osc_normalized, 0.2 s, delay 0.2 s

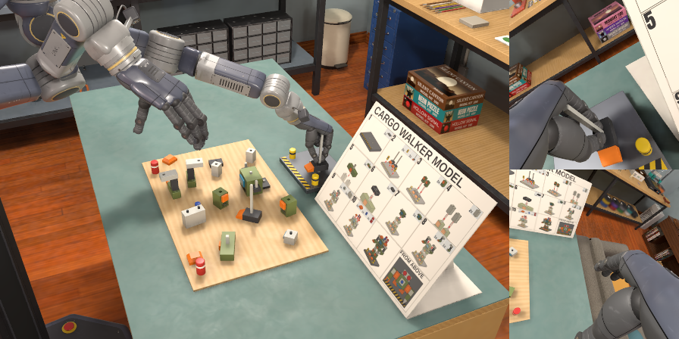R 483 -61 411, 0 0 -100, 100 0 0, 96, tips 15 -12 123, 21 106 124, 4 106 125, -13 107 122, -28 104 102. L 690 429 63, 11 -14 -98, -80 -61 0, 0, tips 15 -38 124, 17 -54 125, 6 -45 63, -10 -43 56, -22 -42 51. Base. Camera 827 -809 914, -20 78 -59, 97 25 -1

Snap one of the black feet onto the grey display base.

[0.000, 0.000, 0.000, 0.000, 0.000, 0.000, -1.00, 0.000, 0.000, 0.000, 0.000, 0.000, 0.000, 0.000, 0.000, 0.000, 0.000, 0.000, 0.000, 0.000, 0.000, 0.000, -0.001, 0.000, -0.003, 0.019, 0.001, 0.041, 1.00, 0.000, 0.000, 0.000, 0.000, 0.000, 0.000, 0.000, 0.000, 0.000, 0.000, 0.000, 0.000, 0.000, 0.000, 0.000, 0.000, 0.000, 0.000]
